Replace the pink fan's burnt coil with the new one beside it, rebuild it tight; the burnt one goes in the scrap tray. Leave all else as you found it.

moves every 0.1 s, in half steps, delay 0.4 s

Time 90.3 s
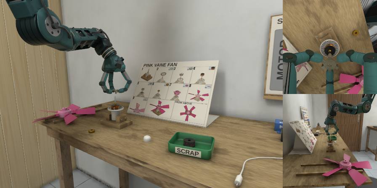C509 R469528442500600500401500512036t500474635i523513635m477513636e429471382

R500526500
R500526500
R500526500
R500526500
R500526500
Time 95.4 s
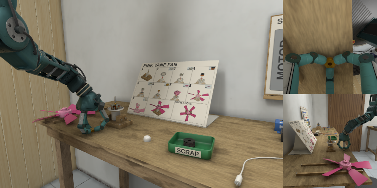C509 R447560421500600500403500478019t500482635i516509635m484509635e419478356

R536412536500466500500i492495495m508495495
R548422549499464498500t500504497m507496495
R554434556499464498500i493495495
R557446560500466500500t500504498m507496496
R557458557500468500500m507496495
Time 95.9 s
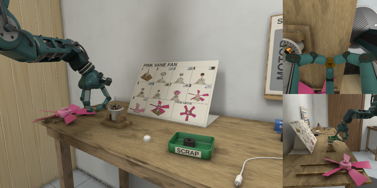C509 R452537426500600501412500453020t500482635i516509636m484509635e419478354

R546484545500474500500
R532508531500480500500
R515512513500488500500
R505504503
hold
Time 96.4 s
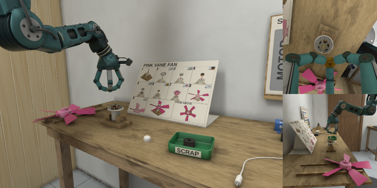C509 R467525441500600500430500429020t500482635i516509635m484509635e426476368

hold
hold
hold
R497502500
hold
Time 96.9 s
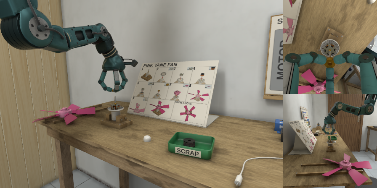C509 R469527442500600500434500425020t500482635i516509635m484509635e428475370

Ri492495494m507495495
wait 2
R500502500
R500508500e500508500
R500510500e500512500
R500506500e500510500
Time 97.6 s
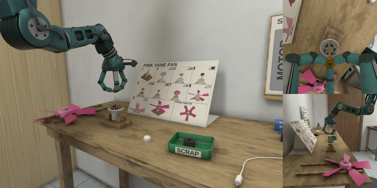C509 R468527442500600500434500425020t500482635i516509635m484509635e428475370

Rt500505497i492494494m507495495
Ri492494494m507495495
Ri492494494m507495495
Ri492494494m507494495
Ri492494494m507494495
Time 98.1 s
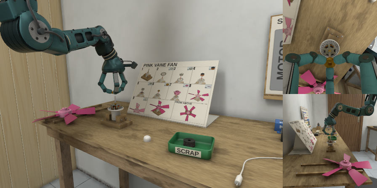C509 R468529442500600500434500425020t500482635i516509635m484509635e428477370

R503506500i492494494m507494495
R503514500i492494494m507494495
R502522499i492494494m507494495
R502526499i492494494m507494495
R500528500i492494494m507494495
R500530500i492494494m507494495
R500528500i493494494m507494495
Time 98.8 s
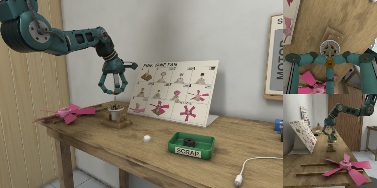C509 R469530442500600500434500425020t500482635i516509635m484509635e428477370

R500526500i493494494m507494495
R500516500i493494494m507494495
Ri492493494m507494494
Ri492493494m508494494
Ri492493494m508494494
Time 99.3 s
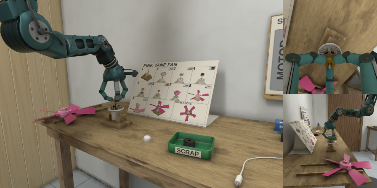C509 R469538442500600500433500425020t500482635i516509635m484509635e428477370

Ri492493494m508493494
Ri492493494m508493494
Ri492493494m508493494
R503498500i492493494m508493494
Ri492493494m508493494
Ri492493494m508493494
Ri492493494m508493494
Ri492493494m508493494
R503498500500518500500i492493494m508493494
R503498500500556500500i492493494m508493494
R502498499500586500500i492493494m508493494
R503498500499604498500i492493494m508493494
R503498500499610498500i493493494m508493494
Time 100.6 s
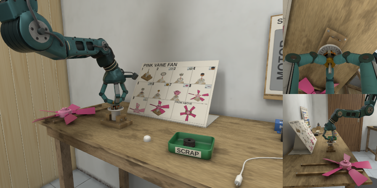C509 R469540442500600500432500426020t500482635i516509635m484509635e428477371

R503498500500612500500i493493494m508493494
R503498500500612500500i493493494m507493494
R503498500500612500500i493493494m507493494
R501498502500612500500i493493494m507493494
R501498502498612501500i492493494m507493494
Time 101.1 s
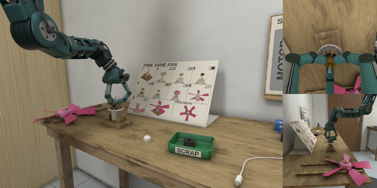C509 R469540442500600500400500503020t500482635i516509635m484509635e430473383

R503498500500612503500i492493494m507493494
R503498500500612503500i492492494m507493494
R503498500500614503500i492492494m507493495
R503498500501614502500i492492493m507493494
R503498500501612502500i492492493m507493494
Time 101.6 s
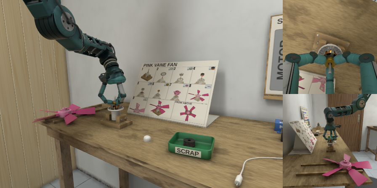C509 R469540442501600500452500588020t500482635i516509635m484509635e438462400

R504498502501612502500i492492493m507493494
R504498502501614502500i492492494m507493495
R504498502501614502500i492492494m507493495
R503498500504614502500i492492494m507493495
R503498500504614502500i492492494m506493495
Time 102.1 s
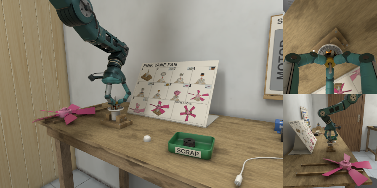C509 R469540442501600500551500586020t500482635i516509635m485509635e449454405

R503498500503612500500i493492494m506494495
R503498500503612500500i493493494m506494495
R503498500503614500500i494493494m505494495
R503498500504614502500i494493494m505494495
R503498500504614499500i494493495m505494495
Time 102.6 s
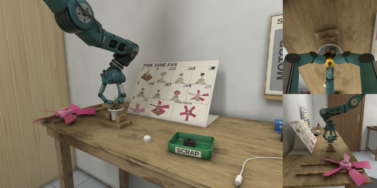C509 R469540442501600499600499499020t500482635i516509635m485509635e447465390

R503498500504614499500i494493495m505494495
R503498500504612499500t500504498i496495497m504495497
R503498500502606499500t500501499i499498499m501499499
R503496500502594499500t500499500i501500500m499500500
R503498500503532498500t500498500i501501500
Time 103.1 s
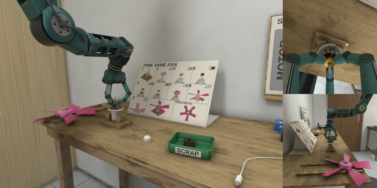C509 R469540442500600498549499413020t500482635i516509635m484509635e436475374

R501498502504458499500t500498500i502501500m499500500
R502500499500412500500t500498500i502501500m499501500
R503500500500392500500t500495500i505503500m495503499
R501500502501382502500t500494501i505503501m494503500
R500500503501380502500m496502500
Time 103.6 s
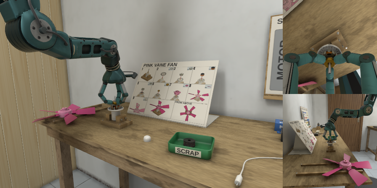C509 R469540442500600499490499401023t500480636i517510635m482510636e431477370

R500498503500380500500m498501501
R501498502500380500500i501501500
R500498500498380501500
R498500501498380501500t500501500
R498500501498380501500
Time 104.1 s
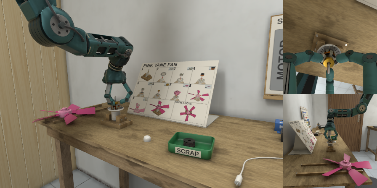C509 R469540442501600500580499440036t500473637i522513636m477513636e443470382

R498498501500380500500
R498498501500380500500
R498500501498380501500
R498498501500380500500
R500498500500380500500
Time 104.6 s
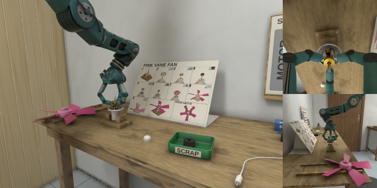C509 R469540442500600500589500546037t500473637i523513636m477513636e450456401

R498502497499380498500
R499500498499380498500
R499500498502380499500
R499500498502380499500
R499502498500380500500
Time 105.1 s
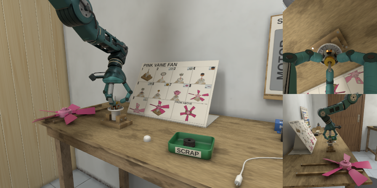C509 R469539443499600500497500600036t500473637i523513636m477513636e442458404

R499500498500380500500
R500500497502380499500t500505500i496498500m504498500
R500500497502380499500
R500500497502384499500t500504500i496498500m504497500
R500500500502394499500t500503500i496498500m504497500
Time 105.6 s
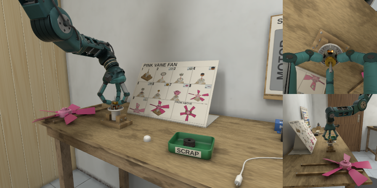C509 R469540443499600500408499540036t500473637i523513636m477513636e431471387

R500502500500404500500t500503500i496498500m504498500
R502500499502436499500t500503500
R503500500t500502498i495497497m505497497
R502500499500496500500t500507494i488493491m513493490
hold
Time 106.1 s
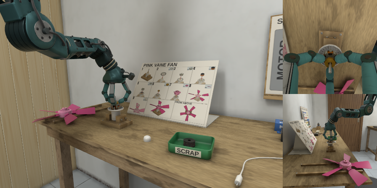C509 R469539442500600499420500440025t500479637i518510636m482510637e428477371

R501500502500502500500t500505496i490494493m511494492
R500500500500534500500
R500500500501574502500i489494492m512493491
R500500500500598503500t500505497m512493492
R500500500498612501500t500506496i488493491m513492490
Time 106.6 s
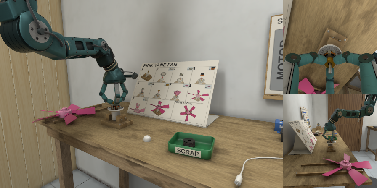C509 R469540442501600500433500426020t500483634i516509635m483510636e428477370

R501500502499618498500m514492490
R501498502499620498500
R501498502500620500500
R502498503500622500500
R502498503500622500500
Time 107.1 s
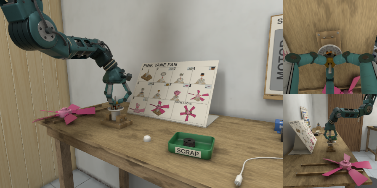C509 R469540442499600500400499494020t500482634i516509635m483510636e429473382

R502498503500620500500
R502498503500620500500t500506497m513493491
R504498502501620502500
R504498502501622502500
R504498502501622502500
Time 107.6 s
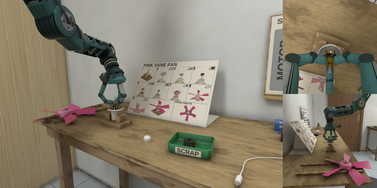C509 R469540442500600500452500588020t500482634i516509635m484509636e438461400

R504498502503622500500t500505497i488493492m512493492
R504498502503622500500i489493492m511494492
R504498502503622500500
R504498502504622502500t500504497i490494492
R504500502504622502500
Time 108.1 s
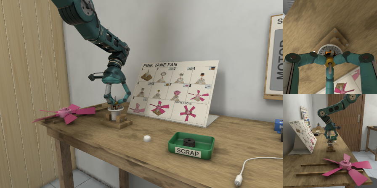C509 R469540442501600499557500582020t500482635i516509635m484509636e450454404

R503500500503622500500
R503498500503622500500t500506497i489493492
R503498500504622499500t500507496i488493491m512493491
R503498500504624499500i488492491
R503498500504624499500
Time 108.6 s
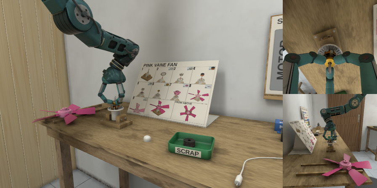C509 R469540442500600499599499484020t500481635i516509635m484509635e446467387

R503498500504616499500t500504498i493496495m507496495
R503498500503608498500t500501500i499500500m501499500
R503498500503592498500t500499500i501500500m499500500
R503498500503526498500t500498500i502501500m499501500
R500498500502450499500t500498499i502501499m499501499
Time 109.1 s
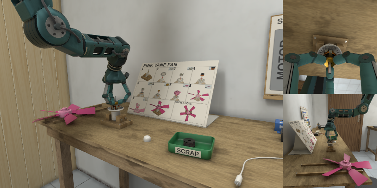C509 R469540442500600498528499404020t500481635i516509635m484509635e434476372

R502500499500408500500t500497499i503501499m498501499
R501500502501390502500t500494501i505503501m495503500
R502500503501382502500i505503501
R502500503501380502500i504502501
R501498502501380502500i502501501
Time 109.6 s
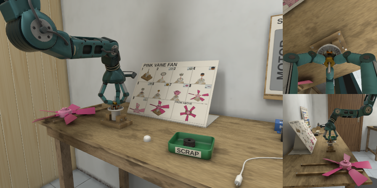C509 R469540442501600499508499400025t500479635i517510635m482510636e433476372

R498498501500380500500
R498498501500380500500
R501500502498380501500
R501500502498380501500
R498498501500380500500
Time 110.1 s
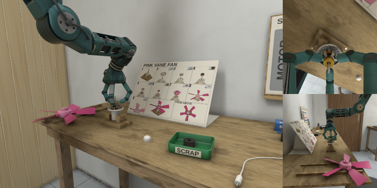C509 R469540442500600501592500462036t500473636i523513636m478513636e446467386

R497498500500380500500
R497498500500380500500
R498500501500380500500
R498500501499380498500
R499500498499380498500
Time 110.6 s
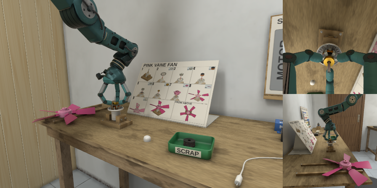C509 R469540442500600501575499567036t500473636i523513636m477513636e450454404

R499500498499380498500
R499500498500380500500
R499500498500380500500
R500500497502380499500
R499500498502380499500
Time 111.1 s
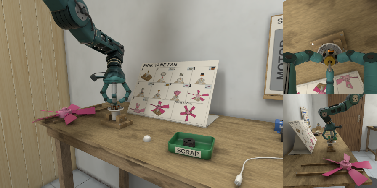C509 R469540443499600500472500596036t500473636i523513636m477513636e439461401

R499502498500382500500t500506500i496498500m504498500
R499502498500382500500
R500500497502384499500i496497500m504498500
R500500497502394499500t500503500i496497500m504498500
R502500499502406499500t500503500i496498500m504498500
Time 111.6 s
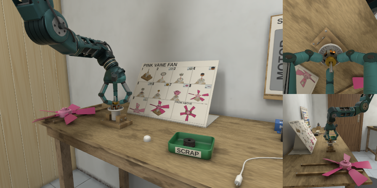C509 R469539443499600500401499516036t500473636i523513636m477513636e430473382

R503500500502440499500
Rt500502498i494497496m505497497
R502500499500496500500t500507494i487492490m513492490
Rt500511492i482490485m519489485
Rt500508495i485491488m516491488
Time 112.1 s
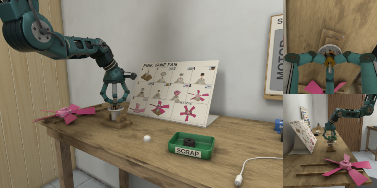C509 R469539442500600500430500428023t500481636i517510637m483510637e428477370

R500500500500506500500t500505497i488493491m513493491
R500500500498536501500t500506496i487493490m514492490
R500500500500572503500t500505497i488493491m513493491
R500500500500596500500t500502499i491495494m510495494
R500500500500610500500t500503498i490494493m511494493
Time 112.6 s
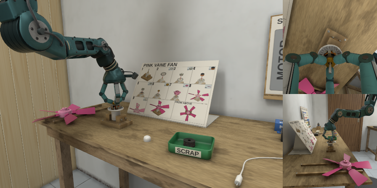C509 R469539442501600500433500426020t500483634i516509636m483510636e428477370

R500500500500618500500t500504498i489494492m512493492
R501500502500620500500t500505497i488493491m513493491
R501500502500620500500
R502500503500622500500
R502500503500622500500
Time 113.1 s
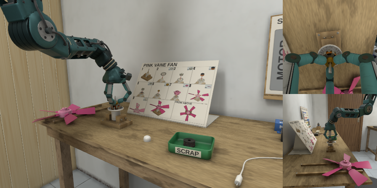C509 R469539442499600500400499494020t500483634i516509636m483510636e429474381

R502500503500620500500
R502500503501620502500
R505500503501620502500
R505500503501620502500
R505500503501622502500
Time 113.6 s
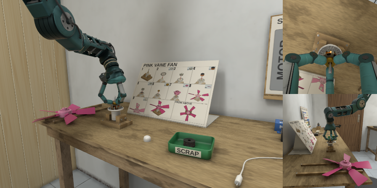C509 R469540442501600500452500588020t500483634i516509636m483510636e438462400

R505500503501622502500
R506500501503622500500
R506500501503622500500
R506500501503624500500
R506500501503624500500
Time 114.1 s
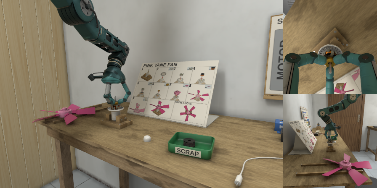C509 R468540442501600499557500582020t500483634i516509636m484510636e450453405

R504500499504622499500
R504500499504622499500
R504500499504622499500
R504500499504622499500
R503500498503622500500t500506497i487493490m513493490
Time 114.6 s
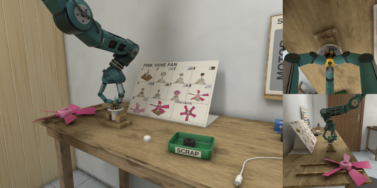C509 R469540442500600498599499484020t500482634i516509636m484509636e446467387

R503500498503618500500t500503499i492496495m508496495
R502500499503608498500t500501500i499499500m501500500
R502500499503592498500t500499500i501500500m499500500
R503500500503526498500t500498500i502501500m498501500
R503500500502452499500t500498500i503502500
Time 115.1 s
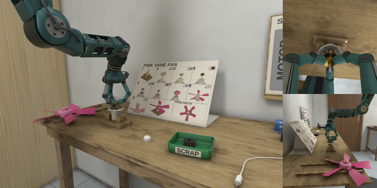C509 R469540442499600498529499404020t500482634i516509636m484509636e434476373

R503500500500408500500t500497500i503502500m498501500
R501500502501390502500t500493501i506503500m495503500
R500500503501384502500t500493501
R500498503503380500500t500496501
R501498502501380502500t500499501i502501501
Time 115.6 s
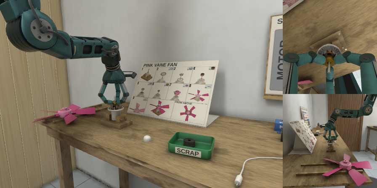C509 R469539442500600499508499400025t500479634i518510636m482510636e434476372

R501500502500380500500
R501500502500380500500
R501498502498380501500
R500498503498380501500
R498498501500380500500
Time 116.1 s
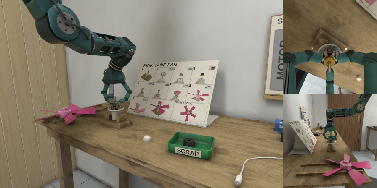C509 R469540442500600500592500461037t500473636i523513636m477513636e446467386

R497498500500380500500
R497500500500380500500
R498500501500380500500
R500500500499380498500
R499500498499380498500
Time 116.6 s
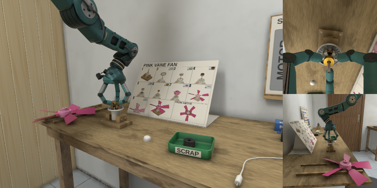C509 R469540442500600501575500567037t500473636i523513637m477513636e450454404

R499500498500380500500
R499500498500380500500
R499500498502380499500
R499500498502380499500
R499500498499380498500
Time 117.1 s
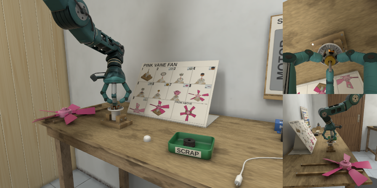C509 R469540443499600500472500596037t500473636i523513637m477513636e439461401

R499500498499380498500t500506500i496497500m504498500
R499502498500380500500
R500502497503386500500i495497500m504498500
R502500499503396500500t500503500i495497500m504498500
R502500499502406499500t500503500m504498500
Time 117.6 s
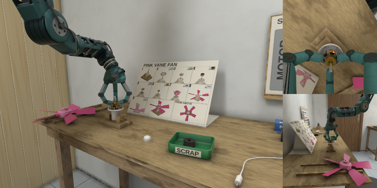C509 R469539443500600499401500517037t500473636i523513637m477513636e430473382

R502500499502440499500
Rt500502498i494497496m505497497
R500500500500496500500t500507495i487493490m512493491
Rt500510492i482490485m517490485
R501500502t500506496i487492490m513492490
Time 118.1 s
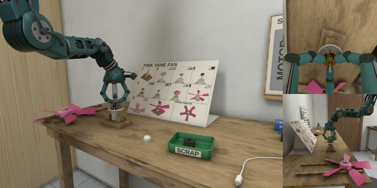C509 R469539442500600500430500429022t500481636i517510637m483510637e428477370

R501500502501504502500t500504498i490494493m510494493
R500500500498536501500
R500502500498574501500t500504497i489494492m511494492
R500504500500596500500
R500502500500610500500t500503498i490494493m510494493
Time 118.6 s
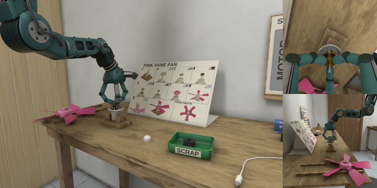C509 R469539442501600500433500426019t500483634i515509636m484509636e428477370

R501502502500618500500
R501502502500620500500t500504497i489494492m511494492
R502502503498622501500
R502502503498622501500
R502502503498622501500t500505497i488493491m512493491
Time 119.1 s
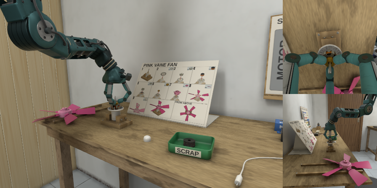C509 R469540442499600500400500494019t500482634i515509635m484509636e429474381

R504502502498620501500t500506497i487493491
R504502502498620501500i487492490m513493490
R504502502498622501500i486492490m513492490
R504500502500622503500
R504500502501622502500
